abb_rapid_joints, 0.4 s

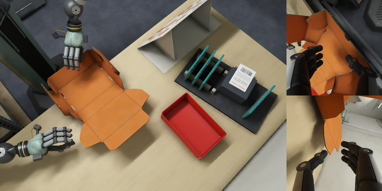R joints 13 70 -99 72 75 21 66, 412 -473 913, 90 42 -15, -1 35 94, 36, tips 0 -28 145, 23 27 147, 0 26 146, -23 27 146. L joints 43 24 -83 108 -44 -30 54, 341 -137 906, 2 -63 -78, -3 78 -63, 61, tips 0 40 145, 23 -39 147, 0 -39 147, -23 -39 147. Torso joints 872. Base. Camera 734 -577 1838, -7 34 -94, 98 19 -1
T_ROB_R: MoveAbsJ [13.1,70.0,-98.8,72.2,75.4,21.2,65.7], vmax, fine, tool0;
T_ROB_R: g_MoveTo 36.4;
T_ROB_R: Set_thumb [0.0,-27.6,144.8];
T_ROB_R: Set_index [23.0,26.6,146.5];
T_ROB_R: Set_middle [0.0,26.5,146.3];
T_ROB_R: Set_ring [-23.0,26.5,146.3];
T_ROB_L: MoveAbsJ [42.6,23.9,-82.9,107.9,-44.0,-29.8,54.0], vmax, fine, tool0;
T_ROB_L: g_MoveTo 60.7;
T_ROB_L: Set_thumb [0.0,39.9,144.9];
T_ROB_L: Set_index [23.0,-38.6,146.8];
T_ROB_L: Set_middle [0.0,-38.5,146.8];
T_ROB_L: Set_ring [-23.0,-38.5,146.8];
Set_torso [872.1];
Set_base [0.0,0.0,0.0];

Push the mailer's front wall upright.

T_ROB_R: MoveAbsJ [1.6,51.5,-75.8,40.4,83.6,35.9,80.2], vmax, fine, tool0;
T_ROB_R: g_MoveTo 36.8;
T_ROB_R: Set_thumb [0.0,-27.9,144.6];
T_ROB_R: Set_middle [0.0,26.6,146.3];
T_ROB_R: Set_ring [-23.0,26.6,146.3];
T_ROB_L: MoveAbsJ [42.8,23.3,-82.7,107.8,-44.4,-30.0,54.6], vmax, fine, tool0;
T_ROB_L: g_MoveTo 69.0;
T_ROB_L: Set_thumb [0.0,45.3,144.9];
T_ROB_L: Set_index [23.0,-43.8,146.8];
T_ROB_L: Set_middle [0.0,-43.7,146.8];
T_ROB_L: Set_ring [-23.0,-43.7,146.8];
Set_base [0.0,0.2,0.0];
